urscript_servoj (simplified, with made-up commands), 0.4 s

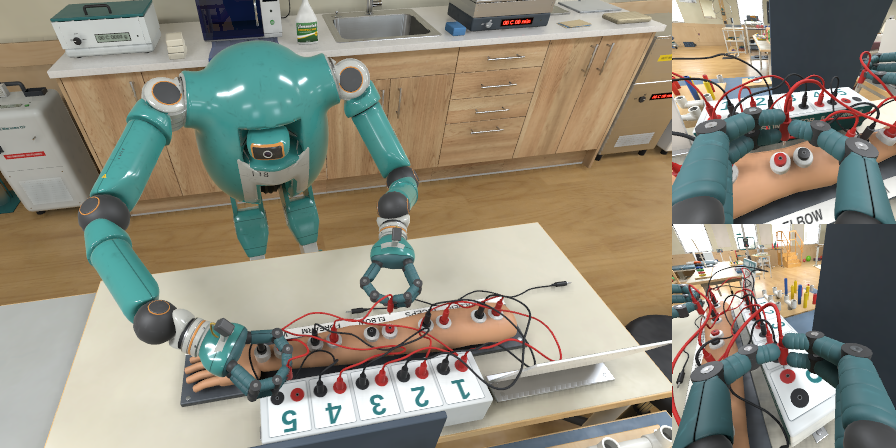R joints 78 48 -50 60 139 -34 16, 742 -101 157, 53 81 -25, 84 -54 0, 4, tips 0 -12 131, 12 7 131, -12 10 132. L joints 46 28 -14 106 20 -44 104, 669 115 151, 89 -39 -23, -41 -91 -2, 4, tips 0 13 130, 12 -7 131, -12 -10 132. Torso joints 425. Base. Camera 1084 -122 780, -71 22 -67, 31 95 -1
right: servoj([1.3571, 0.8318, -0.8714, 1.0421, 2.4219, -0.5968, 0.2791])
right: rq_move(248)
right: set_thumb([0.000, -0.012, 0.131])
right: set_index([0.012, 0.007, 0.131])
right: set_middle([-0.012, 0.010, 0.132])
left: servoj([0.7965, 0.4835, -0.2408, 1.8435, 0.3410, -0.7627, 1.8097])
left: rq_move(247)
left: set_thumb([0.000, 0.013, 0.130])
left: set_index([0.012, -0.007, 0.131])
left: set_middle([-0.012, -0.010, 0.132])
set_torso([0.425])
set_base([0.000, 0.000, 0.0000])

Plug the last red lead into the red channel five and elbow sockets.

right: servoj([1.3413, 0.7804, -0.8296, 0.9876, 2.4056, -0.6048, 0.2385])
right: rq_move(255)
right: set_thumb([0.000, 0.001, 0.122])
right: set_index([0.012, -0.003, 0.125])
right: set_middle([-0.012, -0.003, 0.125])
left: servoj([0.7727, 0.4615, -0.2364, 1.8110, 0.3187, -0.7068, 1.8121])
left: rq_move(255)
left: set_thumb([0.000, 0.000, 0.122])
left: set_index([0.012, 0.003, 0.125])
left: set_middle([-0.012, 0.003, 0.124])
set_torso([0.424])
set_base([0.000, 0.000, -0.0003])
